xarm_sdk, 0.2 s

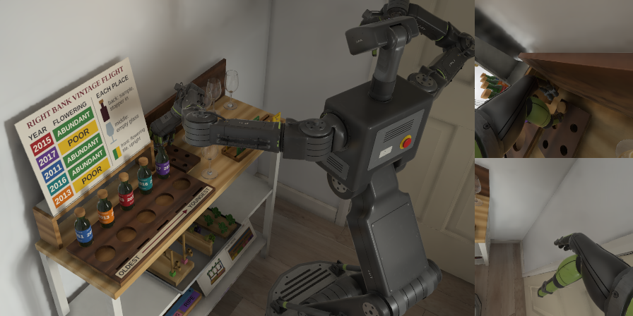R 365 -331 331, 0 0 -100, 96 -27 0, 96, tips 15 -12 123, 21 106 124, 4 106 125, -13 107 122, -28 104 102. L 566 409 65, 0 3 -100, -24 -97 -3, 36, tips 15 -21 125, 24 -73 126, 7 -72 125, -10 -40 66, -22 -39 59. Base. Camera -748 1101 1256, 60 -47 -65, -59 -81 4
right.set_servo_cartesian([364.8, -331.5, 330.9, 179.9, 0.0, 74.3])
right.set_gripper_position(850)
right.move_thumb(15.0, -12.0, 123.1)
right.move_index(21.1, 105.7, 124.2)
right.move_middle(4.0, 106.3, 125.3)
right.move_ring(-12.5, 106.7, 121.6)
right.move_little(-28.1, 104.4, 102.2)
left.set_servo_cartesian([565.7, 408.6, 65.0, -178.3, 0.4, -13.7])
left.set_gripper_position(320)
left.move_thumb(14.7, -21.3, 124.7)
left.move_index(24.0, -72.7, 125.8)
left.move_middle(6.6, -72.3, 125.4)
left.move_ring(-9.5, -40.0, 65.6)
left.move_little(-21.5, -39.0, 59.4)
base.move(0.0, 0.0, 0.0)

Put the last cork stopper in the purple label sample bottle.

right.set_servo_cartesian([365.1, -331.3, 330.8, 179.9, 0.0, 74.3])
left.set_servo_cartesian([565.8, 408.5, 61.9, -178.3, 0.4, -13.8])
left.set_gripper_position(318)
left.move_thumb(14.9, -20.9, 124.5)
left.move_index(23.9, -72.7, 125.8)
left.move_middle(6.6, -71.9, 125.4)
left.move_ring(-9.6, -40.2, 65.3)
left.move_little(-21.4, -39.1, 59.4)
base.move(0.0, 0.1, 0.0)
